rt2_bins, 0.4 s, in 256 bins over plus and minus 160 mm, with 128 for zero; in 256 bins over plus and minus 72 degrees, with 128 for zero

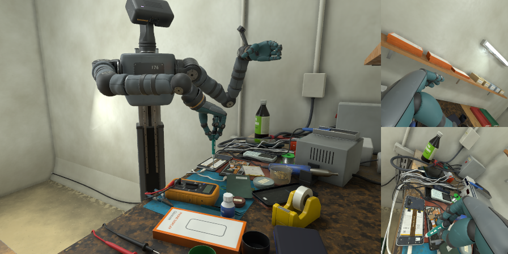R 394 193 130, -6 12 -99, -33 93 14, 1, tips 14 38 124, 25 56 126, 6 54 125, -10 43 56, -22 42 51. L 322 387 412, 79 -56 -24, -61 -76 -23, 96, tips 15 12 123, 21 -106 124, 4 -106 125, -13 -107 122, -28 -104 102. Camera 1174 -46 342, -96 20 -22, 20 98 -1

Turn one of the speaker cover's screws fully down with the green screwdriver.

0 129 130 124 128 128 128 255 130 128 128 128 128 128 128 127 127 128 127 129 127 128 128 128 128 128 128 128 128 0 128 128 128 128 128 128 128 128 128 128 128 128 128 128 128
